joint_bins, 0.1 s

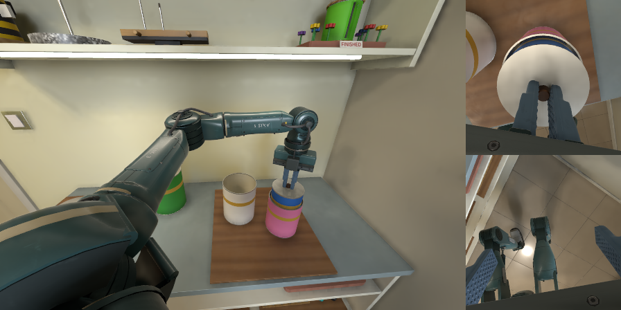R joints 131 52 -102 115 -59 98 -118, 361 -208 302, 0 0 -100, 0 -100 0, 110. L joints 103 36 -96 84 -79 93 -118, 523 189 200, 0 0 -100, 26 -97 0, 12. Torso joints 267. Base. Head 41 27. Camera 99 60 512, 67 58 -45, 66 -76 0

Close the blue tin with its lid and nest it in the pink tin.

129 128 128 127 129 129 128 255 126 128 123 129 127 122 128 1 126 128 128 128 128 128
